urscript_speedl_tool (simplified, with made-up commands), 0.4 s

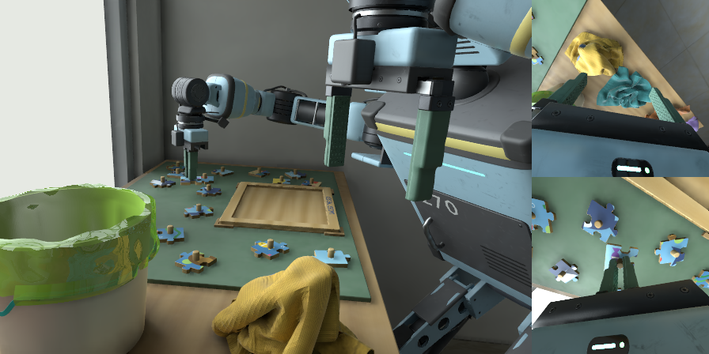R -183 271 993, 0 100 0, 55 1 -84, 11. L 104 87 365, 0 100 0, 43 0 -90, 110. Base. Camera 348, 1 26 96, 100 -4 0

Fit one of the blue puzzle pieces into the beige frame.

right: speedl(in_tool([0.160, 0.164, 0.003, 0.01, 0.01, -1.93]), a=5)
right: rq_move(255)
left: speedl(in_tool([0.000, 0.000, 0.000, 0.00, 0.00, 0.00]), a=5)
left: rq_move(0)
set_base([0.000, 0.000, 0.000])
